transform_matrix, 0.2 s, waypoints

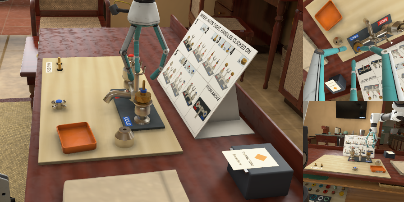R 631 -397 181, 0 0 -100, 90 44 0, 53, tips 0 -33 200, 28 16 199, -29 17 199. Base. Camera 298 -1375 626, 31 83 -45, 94 -33 6
matrix: -0.443 0.896 -0.001 0.631 0.896 0.443 0.000 -0.397 0.000 -0.001 -1.000 0.181; gripper: 0.053; thumb: 0.000 -0.033 0.200; index: 0.028 0.016 0.199; middle: -0.029 0.017 0.199
base: 0.000 0.000 0.000

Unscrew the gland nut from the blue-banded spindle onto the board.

matrix: -0.428 0.904 -0.002 0.646 0.904 0.428 0.001 -0.379 0.002 -0.001 -1.000 0.171; gripper: 0.054; thumb: 0.000 -0.033 0.199; index: 0.029 0.017 0.199
